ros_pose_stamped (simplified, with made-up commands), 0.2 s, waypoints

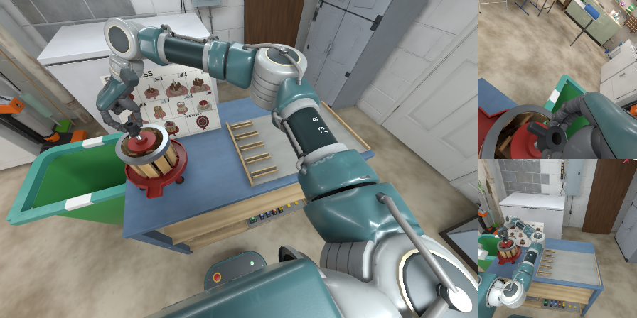R 562 170 255, 0 0 -100, -6 100 0, 26, tips 16 25 124, 25 65 126, 7 67 125, -10 43 56, -22 42 51. Base. Head -18 55. Camera 123 -24 588, 54 -18 -82, -32 -95 0
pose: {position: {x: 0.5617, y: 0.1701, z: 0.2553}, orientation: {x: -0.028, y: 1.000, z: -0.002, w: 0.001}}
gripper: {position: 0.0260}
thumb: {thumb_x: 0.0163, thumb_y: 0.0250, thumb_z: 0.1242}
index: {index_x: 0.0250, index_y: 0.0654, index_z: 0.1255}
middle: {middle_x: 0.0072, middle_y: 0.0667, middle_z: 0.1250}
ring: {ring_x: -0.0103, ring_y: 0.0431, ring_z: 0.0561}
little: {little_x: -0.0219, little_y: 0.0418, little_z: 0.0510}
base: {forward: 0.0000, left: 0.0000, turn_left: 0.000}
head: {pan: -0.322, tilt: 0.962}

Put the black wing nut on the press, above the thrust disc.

pose: {position: {x: 0.5598, y: 0.1708, z: 0.2413}, orientation: {x: -0.010, y: 1.000, z: 0.000, w: -0.004}}
gripper: {position: 0.0117}
thumb: {thumb_x: 0.0208, thumb_y: 0.0572, thumb_z: 0.1122}
index: {index_x: 0.0216, index_y: 0.0500, index_z: 0.1203}
middle: {middle_x: 0.0057, middle_y: 0.0518, middle_z: 0.1187}
ring: {ring_x: -0.0107, ring_y: 0.0425, ring_z: 0.0557}
little: {little_x: -0.0213, little_y: 0.0410, little_z: 0.0511}
base: {forward: 0.0001, left: 0.0001, turn_left: 0.000}
head: {pan: -0.304, tilt: 0.955}
